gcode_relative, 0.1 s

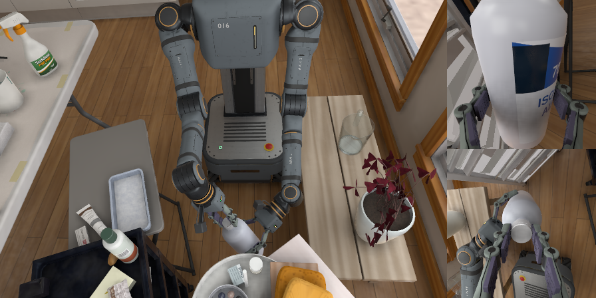R 652 -33 251, 11 34 -93, -8 -93 -35, 32. L 676 5 117, 62 -72 -31, -78 -54 -30, 79. Camera 999 57 1107, -58 -11 -81, -5 99 -9

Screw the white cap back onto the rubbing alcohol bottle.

T1 G91 G1 X0.1 Y1.3 Z-2.1 A0.0 B0.0 C0.0 S20.5
T2 G91 G1 X0.0 Y0.0 Z0.0 A0.0 B0.0 C0.0 S67.3
